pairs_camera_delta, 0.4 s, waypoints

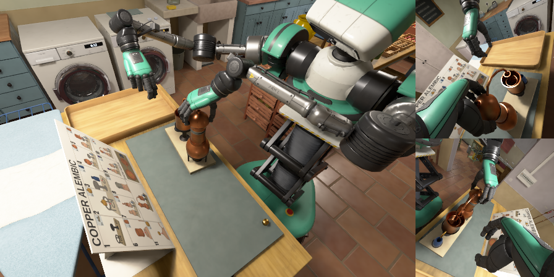R -207 -165 745, -3 69 73, 52 63 -57, 40, tips 15 20 124, 24 74 126, 7 74 125, -10 40 66, -22 39 60. L -28 -68 696, -5 67 74, 100 9 -1, 62, tips 15 -10 125, 21 -86 126, 4 -88 125, -13 -80 122, -28 -82 109. Camera 694, 5 -68 -73

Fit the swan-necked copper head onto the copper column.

R: position x=+0 y=+1 z=-1 rotation rx=+0.1 ry=-0.2 rz=+0.1 grip=-1 thumb thumb_x=+0 thumb_y=+0 thumb_z=+0 index index_x=+0 index_y=+0 index_z=+0 middle middle_x=+0 middle_y=+0 middle_z=+0 ring ring_x=+0 ring_y=+0 ring_z=+0 little little_x=+0 little_y=+0 little_z=+0 | L: position x=+0 y=+5 z=+6 rotation rx=+0.0 ry=-0.2 rz=-0.1 grip=-14 thumb thumb_x=+0 thumb_y=-17 thumb_z=-2 index index_x=+0 index_y=+10 index_z=-1 middle middle_x=+1 middle_y=+7 middle_z=+0 ring ring_x=+1 ring_y=+2 ring_z=+0
